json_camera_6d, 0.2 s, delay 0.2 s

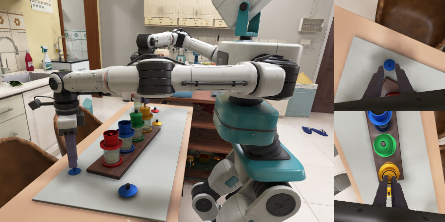R -101 -47 956, -4 95 32, -83 -21 51, 10. L -306 161 682, -4 95 32, -37 -31 87, 31. Base. Camera 439, 4 -95 -32
{"right": {"position": [-0.101, -0.047, 0.956], "rotation": [-0.554, 0.245, -0.796, -0.832, -0.211, 0.513], "gripper": 0.010}, "left": {"position": [-0.306, 0.161, 0.682], "rotation": [-0.928, 0.081, -0.363, -0.370, -0.314, 0.875], "gripper": 0.031}, "base": [0.000, 0.000, 0.000]}

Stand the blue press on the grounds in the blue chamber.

{"right": {"position": [-0.102, -0.020, 0.965], "rotation": [-0.546, 0.247, -0.800, -0.836, -0.210, 0.506], "gripper": 0.008}, "left": {"position": [-0.307, 0.169, 0.685], "rotation": [-0.928, 0.081, -0.364, -0.370, -0.314, 0.874], "gripper": 0.011}, "base": [0.000, 0.000, 0.000]}
